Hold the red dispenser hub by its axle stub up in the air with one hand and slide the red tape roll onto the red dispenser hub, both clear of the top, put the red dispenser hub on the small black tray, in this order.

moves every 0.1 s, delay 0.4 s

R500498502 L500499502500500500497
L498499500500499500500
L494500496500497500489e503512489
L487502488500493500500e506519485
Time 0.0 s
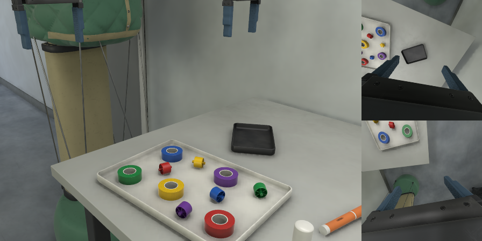C522 R429526427500600500435500424110e304476427 L535525474500600500565500576110e544386570

L480505481500489500490e508526479
R500499501 L474508473499485500500e508533473
L469511468499482500489e509540469
L469514467499481500500e510547468
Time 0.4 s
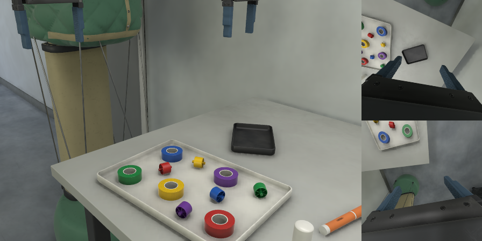C522 R429526428500600500435500424110e304476427 L534526473500600500563500578099e544387569

L470519467500481500490e511554466
L475523469500481500500e502549464
L478528469499481500489
L479531469499481500500e487540462
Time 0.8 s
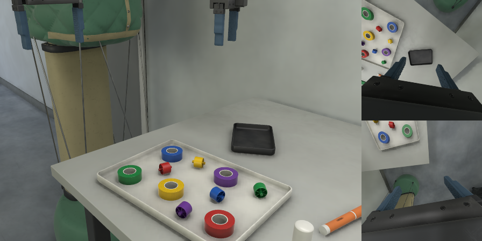C522 R429526427500600500435500424110e304476427 L522530460500600500544500590078e547397562

L479532469499481500489e488545463
L480533469499481500500e486547463
L482532470499481500490e487551466
L482533470499481500500e490558470
